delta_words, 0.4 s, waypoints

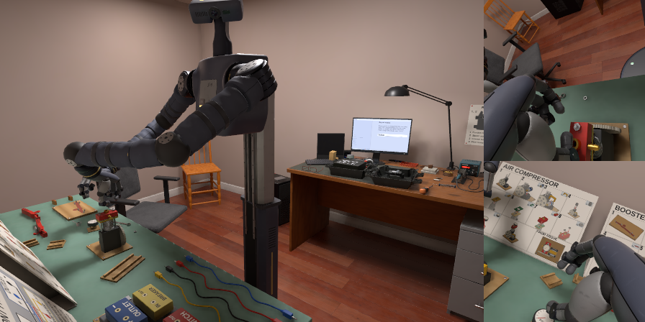R -594 400 1118, 5 81 -58, -52 -47 -71, 46, tips 15 16 124, 24 77 126, 7 77 126, -10 40 66, -21 39 60. L -449 371 958, 0 100 0, -21 0 -98, 15, tips 15 -24 106, 18 -65 108, 6 -43 74, -10 -41 65, -21 -39 59. Base. Camera 1383, 0 23 97, 100 2 0

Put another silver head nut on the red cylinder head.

R right 0 open 1t500500500i500500500m500501500r500500500l500500500 L right 3 up 32 away 22 ccw 16 tipright 2 close 5t502497499i500503499m500500500r500500501l500500501 B500500500
